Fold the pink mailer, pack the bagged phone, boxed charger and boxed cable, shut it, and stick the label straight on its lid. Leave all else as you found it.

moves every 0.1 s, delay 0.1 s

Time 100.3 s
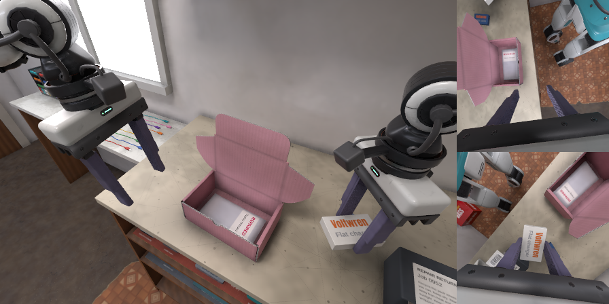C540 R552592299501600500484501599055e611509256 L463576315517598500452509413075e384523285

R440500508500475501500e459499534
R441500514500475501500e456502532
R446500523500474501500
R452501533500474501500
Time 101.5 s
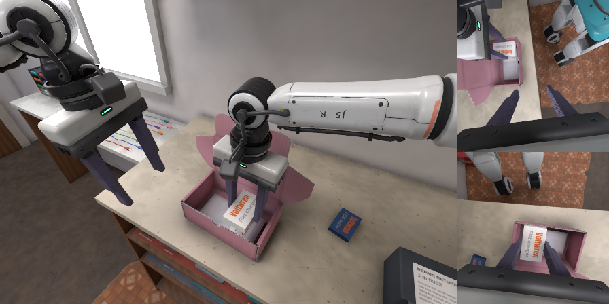C540 R512604319499600500417500556055e574522280 L463576315517598500452509413075e384523285

hold
hold
R504509506
R508520511
R507531509
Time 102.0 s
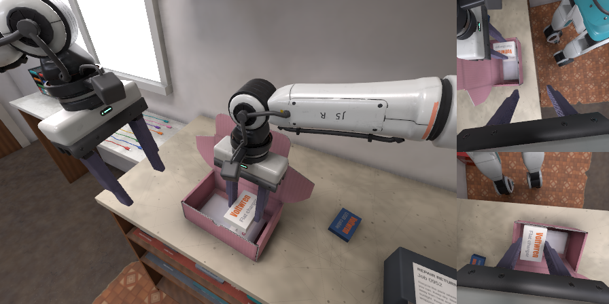C540 R513607321500600499417500556055e575525281 L463576315517598500452509413075e384524285

R503536505
R501532502
R501522501
R501514501
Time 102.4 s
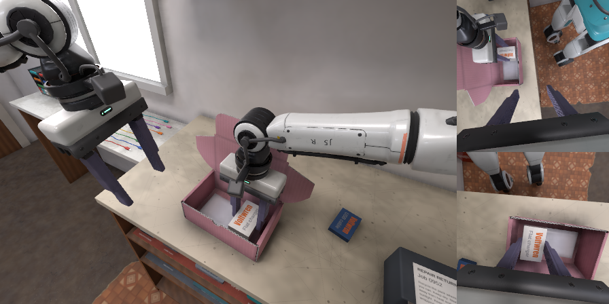C540 R515621323500600499417500556055e573533282 L463576315517598500452509413075e384523285

R500508500500499500510
R499504500500499500509
hold
R500500500
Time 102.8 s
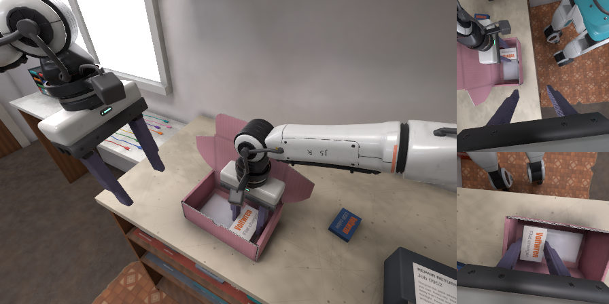C540 R515624323500600500417500555065e573534282 L463576315517598500452509413075e384523285

hold
hold
R500487500e501489499
R500474500
R500465500
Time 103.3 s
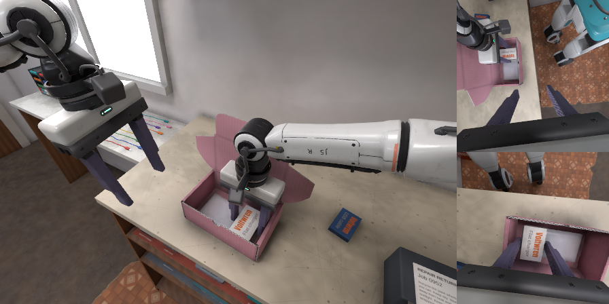C540 R515620323500600500417500555064e573530281 L463576315517598500452509413075e384523285

R499461498
R496463493
R495471486
R509484481
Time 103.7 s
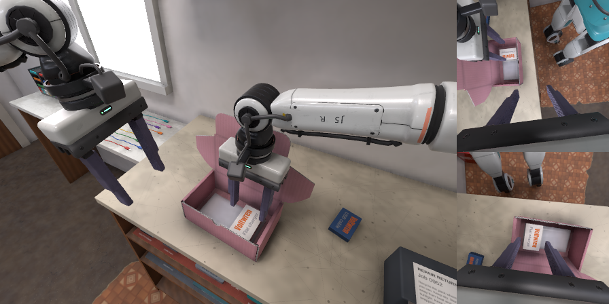C540 R514604321500600500417500555064e575521280 L463576315517598500452509413075e384523285

R527495479
R542501475
R550501471e550491477
R553501469
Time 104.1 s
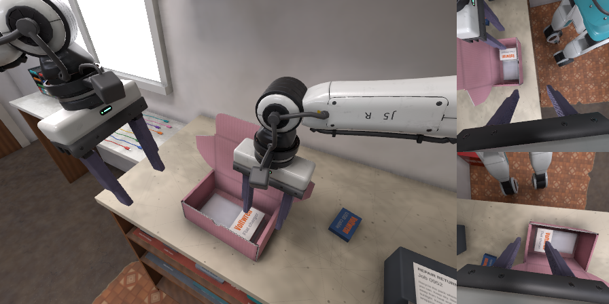C540 R527602311499600500417499555064e593518272 L463576315518598500452509413075e384523285

R553501468
R554501468
R554501468
R554501468e541501454
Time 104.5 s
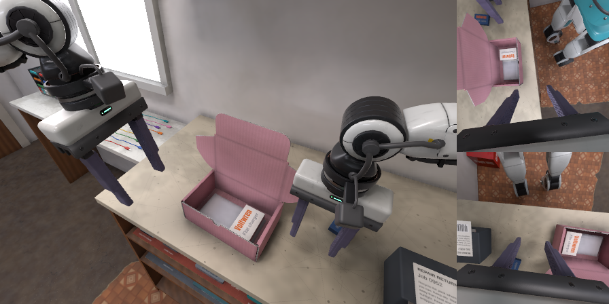C540 R550602296499600501417499555064e615518255 L463576315518598500452509413075e384523285

R554500468
R553500468
R554501468
R554501468
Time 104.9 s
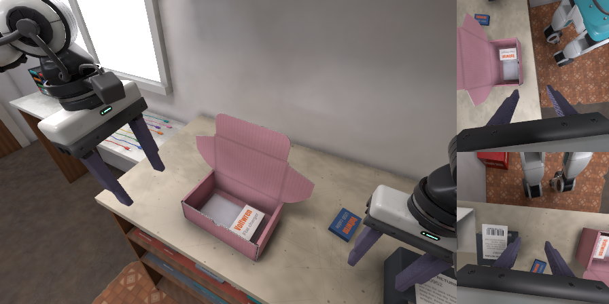C540 R573602282499600501417499555064e631522230 L463576315518598500452509413075e384523285

R552501469
R542501475
R529501483
R515501492
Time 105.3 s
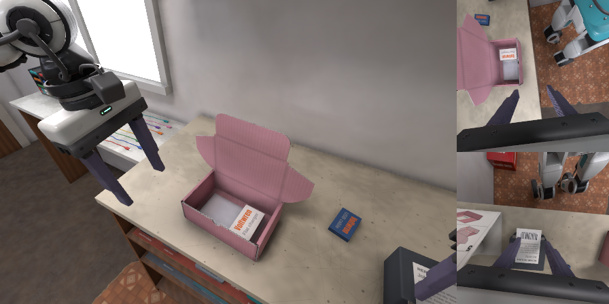C540 R593602269499600501417499555064e636530207 L463576315518598500452509413075e384524285

R505500498499501499500
hold
hold
B502500495
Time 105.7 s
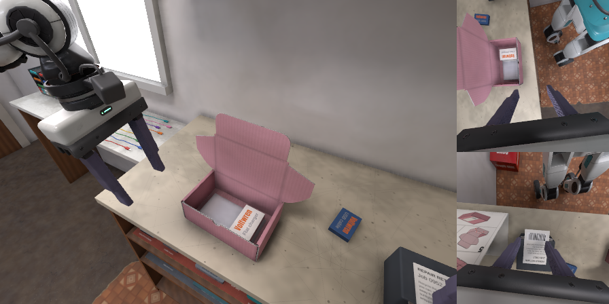C540 R595602269499600500417500556064e636530206 L463576315517598500452509413075e384523285

B507500482
B513500470
B514499468
R501501500 L501500501 B509499479
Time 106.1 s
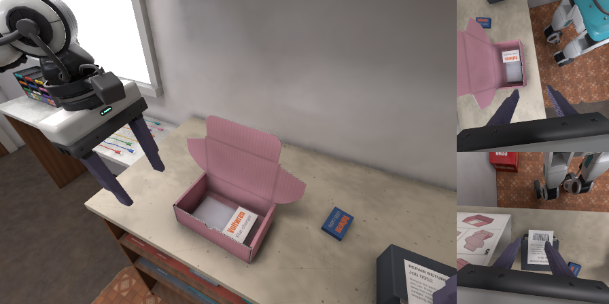C540 R595602269500600500417500556064e636530205 L463576315517598501452509413075e385523287

R500500499
R499499499
L499500499
hold
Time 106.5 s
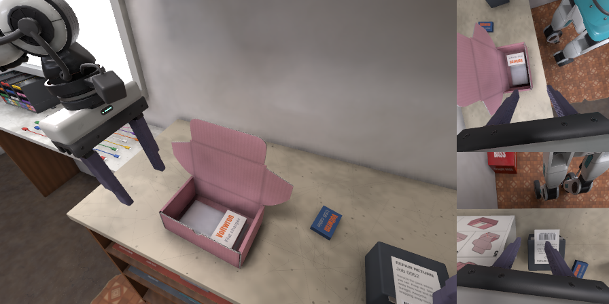C540 R595602269500600500417500556064e636530206 L463576315517598500452509413075e384523285

hold
hold
L502501499500502500505
L515506496501510502500
